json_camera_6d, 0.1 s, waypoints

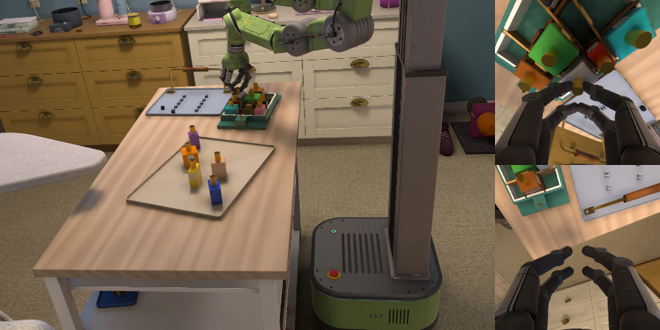R -22 -495 2009, 10 87 49, -88 -15 45, 14, tips 18 -15 146, 18 15 147, -18 15 146, -18 -15 146. L -45 -282 1881, -3 74 67, -85 33 -41, 11, tips 18 13 146, 18 -14 146, -18 -5 143, -18 6 143. Base. Camera 768, -9 -86 -49
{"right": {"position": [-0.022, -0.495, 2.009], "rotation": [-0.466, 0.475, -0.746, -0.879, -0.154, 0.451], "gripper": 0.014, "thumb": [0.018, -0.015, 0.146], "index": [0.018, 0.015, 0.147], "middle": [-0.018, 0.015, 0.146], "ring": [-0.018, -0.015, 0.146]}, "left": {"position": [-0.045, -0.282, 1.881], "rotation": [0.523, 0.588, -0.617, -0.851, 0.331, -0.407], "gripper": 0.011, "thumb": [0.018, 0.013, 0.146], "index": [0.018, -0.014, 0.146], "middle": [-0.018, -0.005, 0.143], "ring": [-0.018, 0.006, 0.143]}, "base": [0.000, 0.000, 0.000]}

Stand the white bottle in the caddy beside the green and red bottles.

{"right": {"position": [-0.022, -0.495, 2.009], "rotation": [-0.465, 0.478, -0.745, -0.881, -0.165, 0.444], "gripper": 0.014, "thumb": [0.018, -0.014, 0.146], "index": [0.018, 0.015, 0.147], "middle": [-0.018, 0.014, 0.146], "ring": [-0.018, -0.015, 0.146]}, "left": {"position": [-0.045, -0.282, 1.881], "rotation": [0.524, 0.588, -0.617, -0.851, 0.331, -0.407], "gripper": 0.000, "thumb": [0.018, 0.000, 0.140], "index": [0.018, 0.005, 0.137], "middle": [-0.018, 0.007, 0.137], "ring": [-0.018, -0.006, 0.137]}, "base": [0.001, 0.000, 0.001]}
